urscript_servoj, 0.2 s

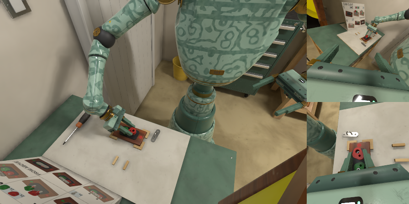R joints 18 58 -44 72 134 -71 94, 356 -353 71, 5 68 -73, 100 -8 -1, 31. L joints -19 46 -1 138 101 -58 152, 303 143 306, 34 -86 -39, -92 -38 5, 110. Torso joints 455. Base. Camera 725 -185 709, -65 -11 -75, -15 99 -1
servoj([0.3126, 1.0095, -0.7743, 1.2593, 2.3433, -1.2474, 1.6455]) # right
rq_move(184) # right
servoj([-0.3251, 0.8008, -0.0257, 2.4102, 1.7657, -1.0081, 2.6532]) # left
rq_move(0) # left
set_torso([0.455])
set_base([0.000, 0.000, 0.0000])

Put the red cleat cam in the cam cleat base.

servoj([0.3135, 1.0025, -0.7753, 1.2528, 2.3399, -1.2462, 1.6423]) # right
rq_move(255) # right
